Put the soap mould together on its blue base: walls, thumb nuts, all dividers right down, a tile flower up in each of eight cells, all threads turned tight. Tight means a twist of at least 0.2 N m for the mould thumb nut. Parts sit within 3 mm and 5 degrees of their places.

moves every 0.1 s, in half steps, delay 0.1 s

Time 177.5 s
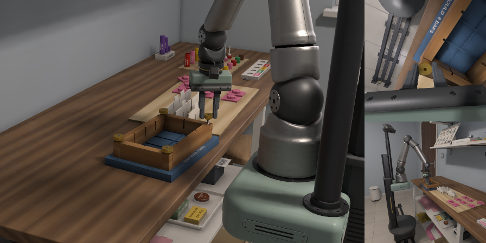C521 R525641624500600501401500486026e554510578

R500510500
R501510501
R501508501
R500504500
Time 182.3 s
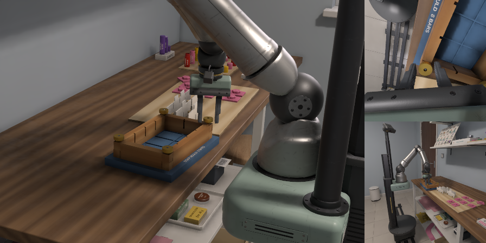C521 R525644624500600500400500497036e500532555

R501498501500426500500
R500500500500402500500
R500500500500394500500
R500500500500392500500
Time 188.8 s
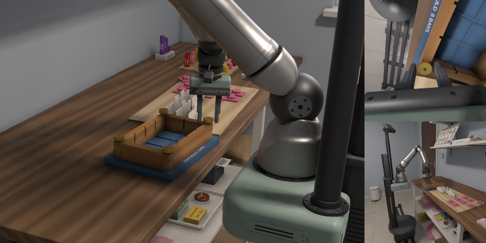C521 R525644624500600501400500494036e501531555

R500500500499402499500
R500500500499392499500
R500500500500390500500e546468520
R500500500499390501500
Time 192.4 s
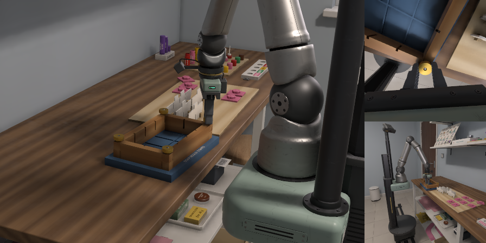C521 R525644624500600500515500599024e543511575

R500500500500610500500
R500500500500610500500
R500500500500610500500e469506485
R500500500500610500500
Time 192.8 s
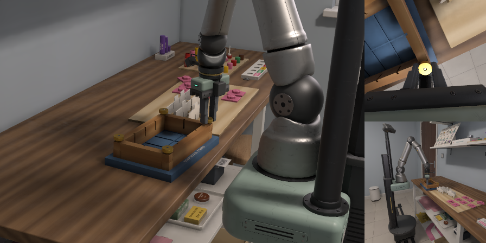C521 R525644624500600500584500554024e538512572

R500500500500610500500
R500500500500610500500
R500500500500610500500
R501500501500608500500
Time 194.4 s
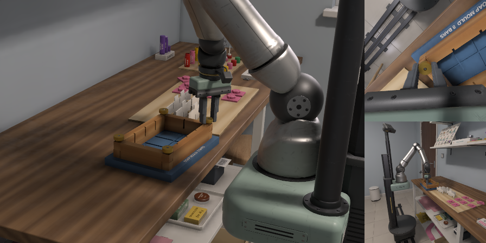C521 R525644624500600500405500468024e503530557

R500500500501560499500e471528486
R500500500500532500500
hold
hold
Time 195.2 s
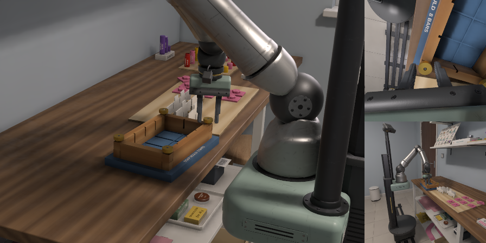C521 R525644624500600500400500506036e499533555

R500500500500496500500
R500500500500476500500
R501500499500452500500
R503500500500424500500
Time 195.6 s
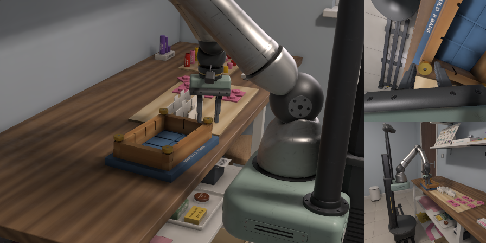C521 R525644624500600500401500487036e501531556

R500500500499400499500
R500500500500390500500
R500500500500390500500
R500500500500390500500
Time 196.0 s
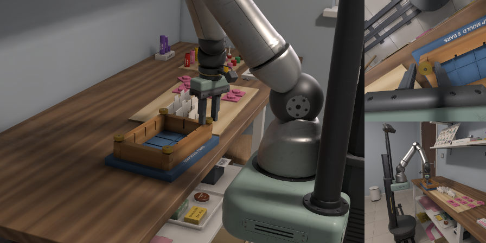C521 R525644624500600500441500419036e511523560

R497500500500388500500
R500498500500388500500
R500498500500390500500
R500500500500390500500
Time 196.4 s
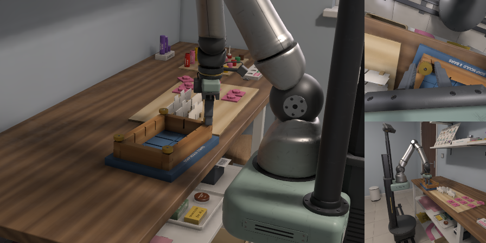C521 R525644624500600500523500403036e522517565

R500500500500390500500
R500500500499388499500
R501500499499388499500e529492514
R500500500500390500500
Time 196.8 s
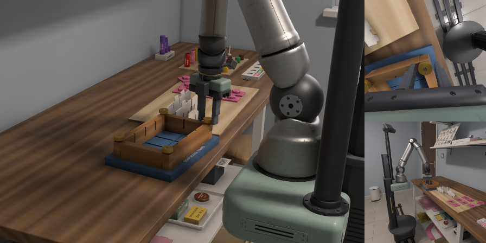C521 R525644624500600500589500454036e530514568

R500500500500390500500
R500500500500388500500
R500500500500388500500
R500500500499390499500
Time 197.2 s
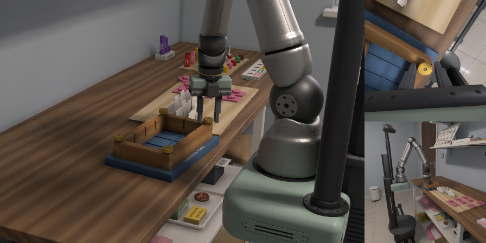C521 R525644624500600501593500538036e537512572

R500500500499390499500
R500500500500388500500
R500500500500392500500
R500500500500416500500
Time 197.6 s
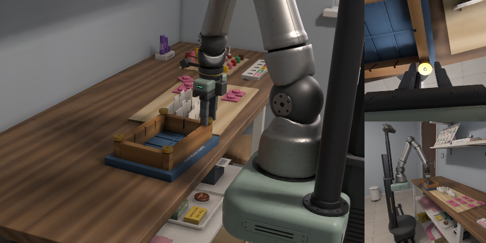C521 R525644624500600500533500594036e543512575

R500500500500442500484
R500500500500468500500
R500500500
hold
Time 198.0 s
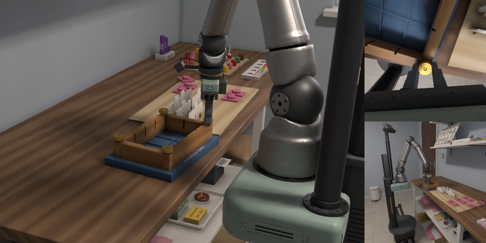C521 R525644624500600501505499600024e544511576

R500500500500504500500
R500500500500524500494
R500500500500548500500
R500500500500576500500
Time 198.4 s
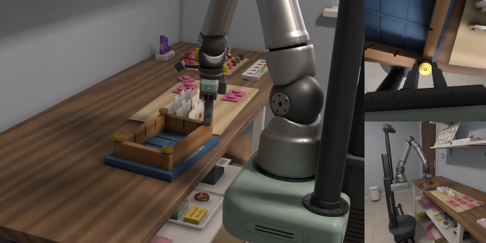C521 R525644624500600500524499597024e543511575

R500500500500600500500
R500500500500610500500e471504486
R500500500500612500500
R500500500500612500500
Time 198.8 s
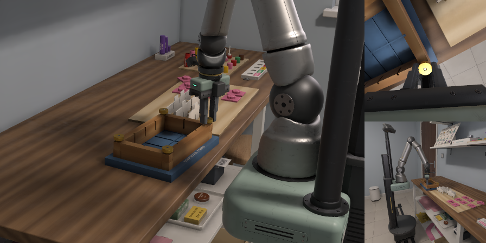C521 R525644624500600500587500549024e538512572

R500500500500610500500
R500500500500610500500
R500500500500612500500
R501500501500612500500
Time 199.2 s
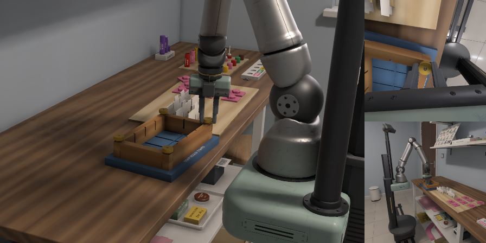C521 R525644624500600500594500466024e532514569

R501500501500612500500e462512481
R501500501501612499500
R500500500501612499500
R500500500501612499500
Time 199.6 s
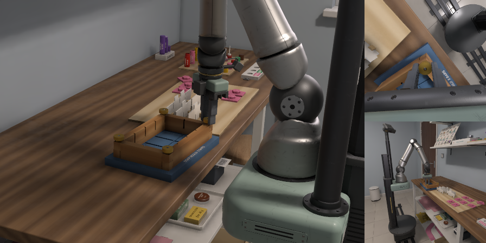C521 R525644624500600500536500407024e523517565

R500500500500610500500
R501500501500610500500
R501500501501612499500
R500500500501612499500
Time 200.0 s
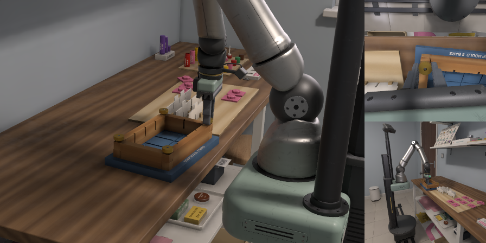C521 R525644624500600500452500412024e513522561

R500500500501612499500e444538476
R500500500501612499500
R500500500500606500500
R500500500500586500500
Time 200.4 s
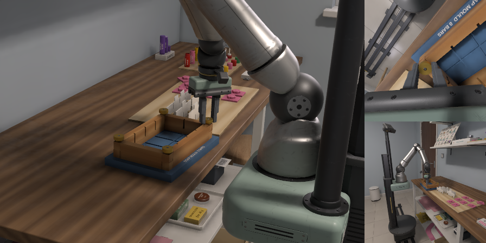C521 R525644624500600500402500478024e502530556

R500500500501560499500
R500500500500530500500
R500500500500510500500
hold
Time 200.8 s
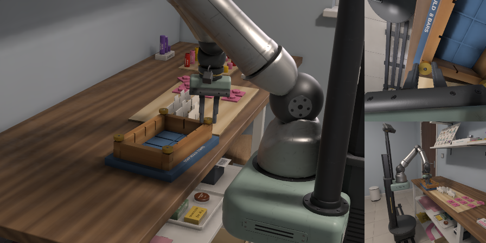C521 R525644624500600500400500506024e499533555

hold
R500500500500498500512
hold
hold
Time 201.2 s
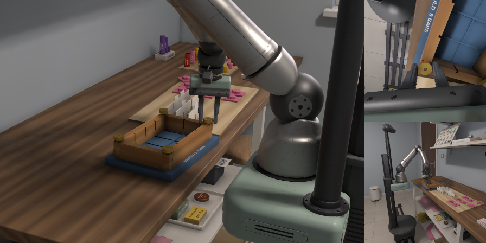C521 R525644624500600500400500506036e499533555

hold
R500500500500496500500
R500500500500478500500
R501500499500454500500
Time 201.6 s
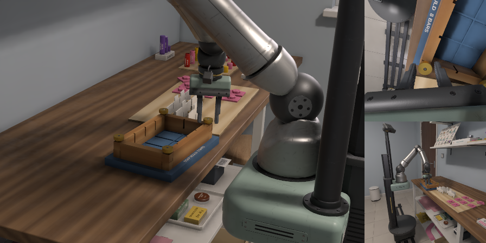C521 R525644624500600500400500498036e500532555

R501500499499424499500
R500500500499400499500
R499500501500390500500e543466517
R500500500500388500500
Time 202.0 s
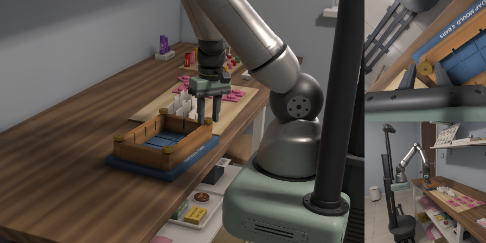C521 R525644624500600500425500434036e508526559

R500500500500390500500
R500500500500390500500
R500500500500388500500
R500498500499388501500
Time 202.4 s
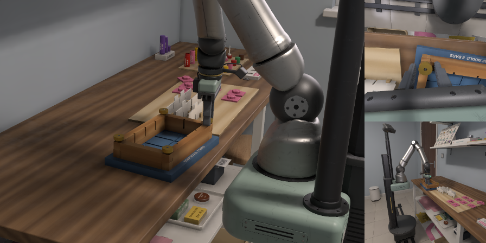C521 R525644624500600500501500400036e519519563

R500498500499390501500
R500500500500390500500
R500500500500388500500
R500500500500388500500
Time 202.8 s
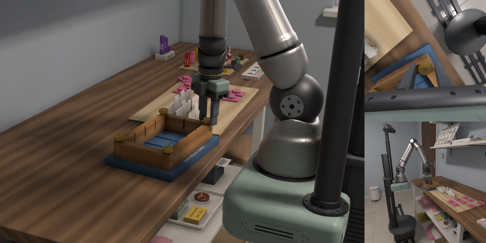C521 R525644624500600500577500436036e529515568

R500500500500390500500
R500500500500390500500
R500500500500388500500
R500500500500388500500
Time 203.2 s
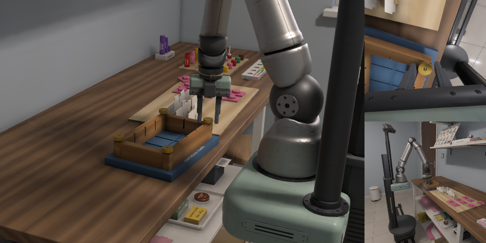C521 R525644624500600500599500517036e536513572

R500500500499390499500
R501500499499390499500
R500500500500390500500e518496508
R500500500500394500500
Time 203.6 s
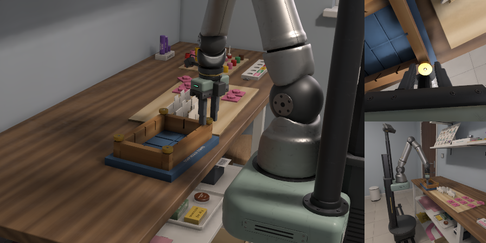C521 R525644624500600500552500585036e541512574

R499500499500414500500
R500500500500440500484
R500500500500468500500
hold
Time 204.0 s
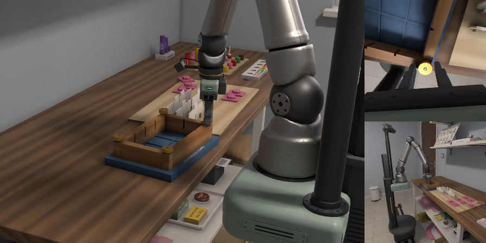C521 R525644624500600500506500600024e544512576

hold
R500500500500504500500
R500500500500522500494
R500500500500546500500
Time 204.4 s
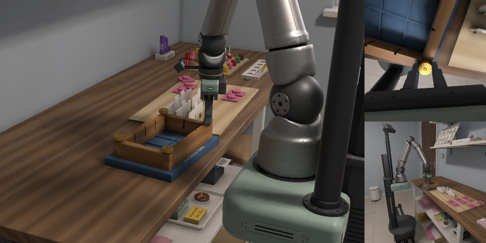C521 R525644624500600500513500599024e543512575

R500500500500574500500
R500500500500596500500
R500500500500604500500
R500500500500606500500
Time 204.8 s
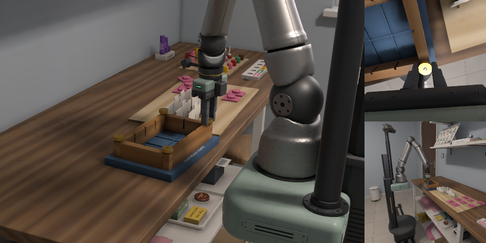C521 R525644624500600500572500569024e539512573

R500500500500606500500
R500500500500608500500
R500500500500608500500
R501500501501606499500e467508482
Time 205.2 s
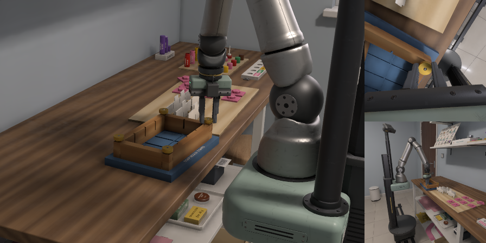C521 R525644624500600500600500493024e534513571

R501500501501606499500
R501500501500606500500
R501500501500606500500
R501500501501606499500
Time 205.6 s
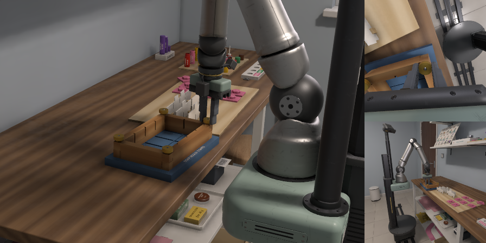C521 R525644624500600500563500423024e527516567

R501500501501606499500
R501500501500606500500e452522479
R501500501500606500500
R500500500501606499500
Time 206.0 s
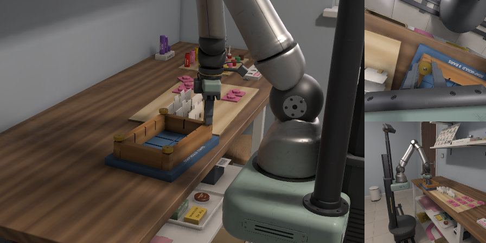C521 R525644624499600500487500401024e517520563

R500500500501608499500
R500500500500604500500
R500500500500582500500
R500500500499558499500
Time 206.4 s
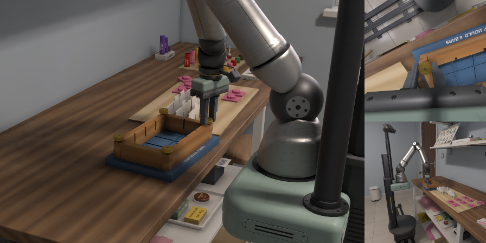C521 R525644624499600500424500435026e508526559

R501500499499534499500
R501500499501512499490
hold
hold
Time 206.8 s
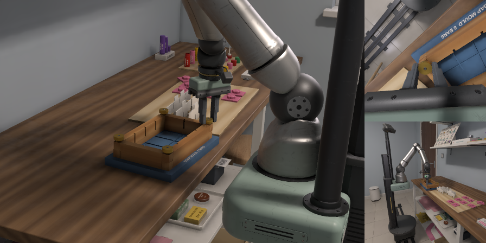C521 R525644624500600500415500447026e506527558

hold
hold
R500500500500500500512
hold
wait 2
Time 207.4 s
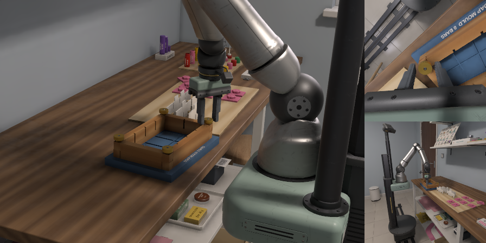C521 R525644624500600500415500447038e506527558

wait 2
R500476500
R498454507500494500500
R489460535500464500500
R478478567499434499500
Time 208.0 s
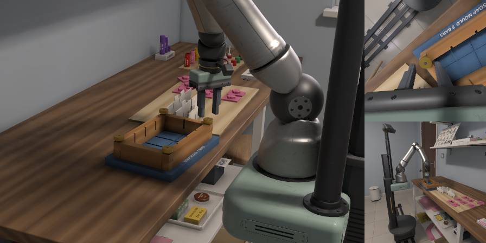C521 R524637628500600501422500437038e509524557

R474490586499418499500
R471498591500410500482
R468500594500406500500
R468500594500406500500e505526575
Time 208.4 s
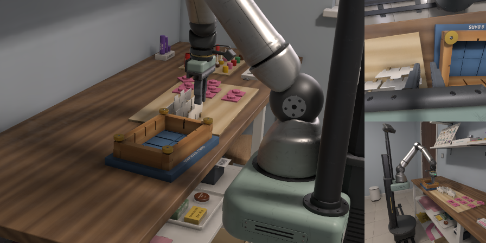C521 R518636648501600500479500402020e511527572

R469500595500406503500e507530574
R469500595500406503500e511532575
R469500595500406500500
R469500593500408500500
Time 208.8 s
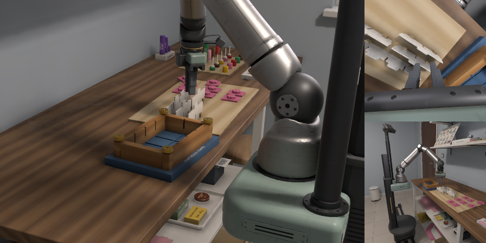C521 R511636669501600500549499413020e513535589

R472502584501416501500
R477502574501426501500
R480506560501440501500
R483514546501454501500
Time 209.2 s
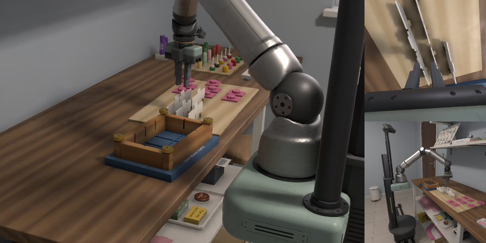C521 R505637686500600500589500454020e516544603

R491522525500472500500
R495524510500490500500
R499514501
R500504500
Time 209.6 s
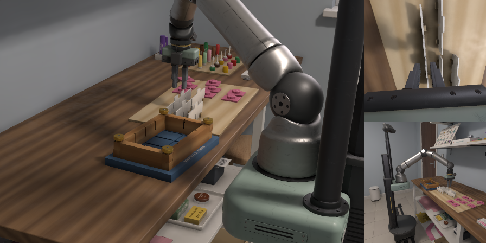C521 R504641689500600500594500466020e517548607

R500502500500500500500
hold
hold
hold
R500518500
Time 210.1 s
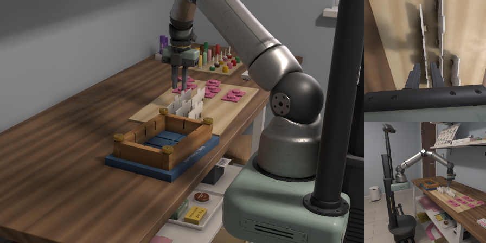C521 R504641689500600500594500466020e517548607

R501536499
R501546501
R500544500
R500538500
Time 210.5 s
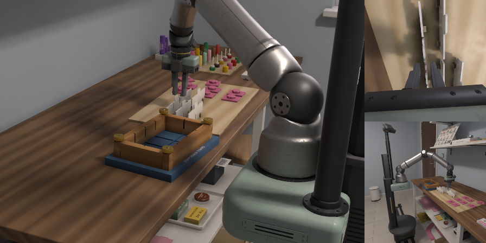C521 R504649690500600500594500465020e516552609

R500524500
R500512500
R500506500
hold
